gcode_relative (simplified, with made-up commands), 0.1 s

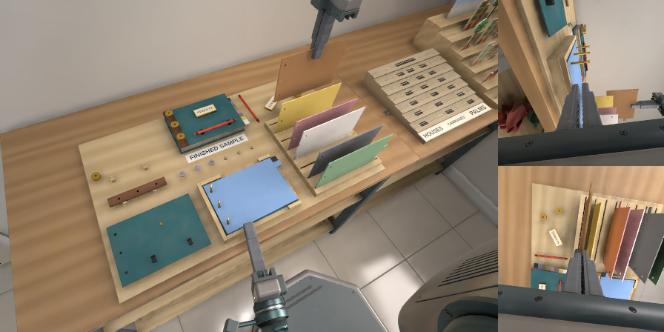R 657 -161 266, 0 0 -100, -100 1 0, 2. L 380 170 55, 96 -26 -10, 10 0 99, 6. Base. Camera 201 310 695, 45 -30 -84, -47 -88 6

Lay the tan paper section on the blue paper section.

T1 G91 G1 X-13.4 Y14.7 Z2.1 A0.0 B2.8 C-0.1 S0.0
T2 G91 G1 X-2.7 Y-1.7 Z7.4 A0.0 B-3.5 C0.0 S7.9
